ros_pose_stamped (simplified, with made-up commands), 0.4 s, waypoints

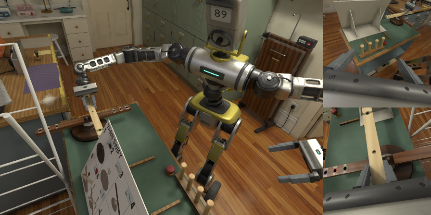R 462 -453 127, 28 63 -72, 91 -41 0, 32. L 352 365 285, 41 -77 -49, -90 -43 -7, 110. Base. Camera 873 288 783, -63 -45 -63, -62 79 5
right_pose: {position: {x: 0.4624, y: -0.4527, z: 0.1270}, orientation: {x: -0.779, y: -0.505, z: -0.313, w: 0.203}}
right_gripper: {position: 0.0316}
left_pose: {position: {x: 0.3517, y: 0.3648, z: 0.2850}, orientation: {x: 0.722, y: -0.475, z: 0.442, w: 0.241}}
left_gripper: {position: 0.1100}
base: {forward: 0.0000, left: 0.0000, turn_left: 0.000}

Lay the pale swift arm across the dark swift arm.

right_pose: {position: {x: 0.4666, y: -0.4631, z: 0.1215}, orientation: {x: -0.782, y: -0.500, z: -0.313, w: 0.202}}
right_gripper: {position: 0.0003}
left_pose: {position: {x: 0.3517, y: 0.3650, z: 0.2851}, orientation: {x: 0.721, y: -0.475, z: 0.442, w: 0.241}}
